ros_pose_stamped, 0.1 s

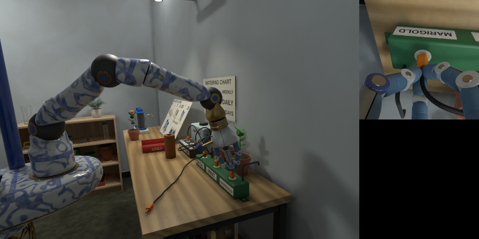R 555 -416 92, 22 -16 -96, 70 71 4, 1, tips 0 -5 146, 11 7 145, -6 5 147. Base. Camera 37 -853 384, 57 81 -17, 81 -58 -5
pose: {position: {x: 0.5546, y: -0.4160, z: 0.0917}, orientation: {x: 0.380, y: 0.915, z: -0.030, w: 0.132}}
gripper: {position: 0.0007}
thumb: {thumb_x: 0.0000, thumb_y: -0.0051, thumb_z: 0.1461}
index: {index_x: 0.0105, index_y: 0.0071, index_z: 0.1454}
middle: {middle_x: -0.0058, middle_y: 0.0045, middle_z: 0.1466}
base: {forward: 0.0000, left: 0.0000, turn_left: 0.000}

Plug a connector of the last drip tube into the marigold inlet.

pose: {position: {x: 0.5541, y: -0.4146, z: 0.0695}, orientation: {x: 0.341, y: 0.932, z: -0.021, w: 0.124}}
gripper: {position: 0.0000}
thumb: {thumb_x: 0.0000, thumb_y: 0.0026, thumb_z: 0.1424}
index: {index_x: 0.0005, index_y: 0.0001, index_z: 0.1404}
middle: {middle_x: 0.0062, middle_y: -0.0035, middle_z: 0.1396}
base: {forward: -0.0001, left: 0.0001, turn_left: 0.000}
